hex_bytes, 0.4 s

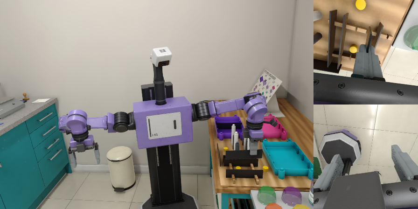R -371 572 915, 1 100 0, -99 1 -13, 94. L 386 598 936, 0 100 1, -8 1 -100, 2. Base. Camera 1550, -3 33 94, 100 9 0

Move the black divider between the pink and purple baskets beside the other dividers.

80080080080080080000080280499380E7FB864FFE800800800
